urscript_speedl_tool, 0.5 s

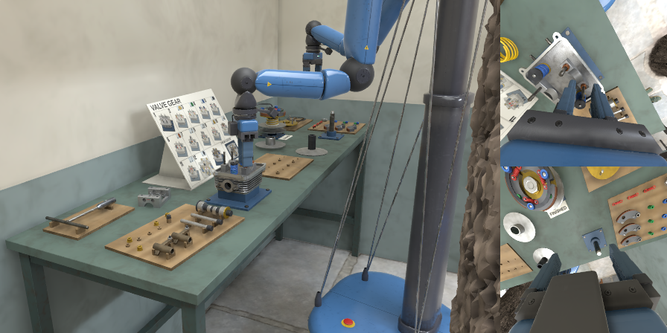R 283 219 2035, 0 100 0, 60 0 80, 94. L -15 355 1202, 0 100 0, 27 0 -96, 30. Base. Camera 484, 0 30 95, 100 0 0

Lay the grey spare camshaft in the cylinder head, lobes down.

speedl(in_tool([0.000, 0.000, 0.000, 0.00, 0.00, 0.00]), a=5) # right
rq_move(0) # right
speedl(in_tool([-0.022, 0.017, -0.084, 0.00, 0.00, 0.15]), a=5) # left
rq_move(173) # left
set_base([0.000, 0.000, 0.000])
